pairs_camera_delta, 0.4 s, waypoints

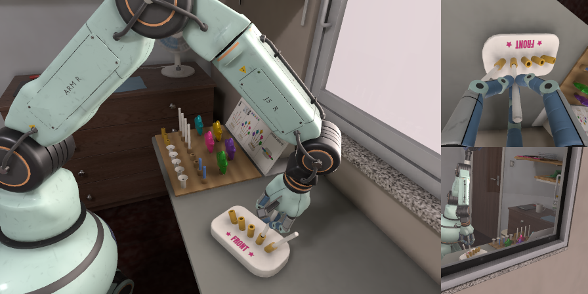R 123 174 661, -20 69 70, -19 -72 66, 5, tips 0 -9 146, 10 5 146, -10 6 146. Base. Camera 652, 3 -83 -56

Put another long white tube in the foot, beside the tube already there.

position x=-1 y=+6 z=+6 grip=-5 thumb thumb_x=+0 thumb_y=+8 thumb_z=-4 index index_x=-11 index_y=-6 index_z=-7 middle middle_x=+10 middle_y=-4 middle_z=-5 | base forward=+0 left=+0 turn_left=+0.0
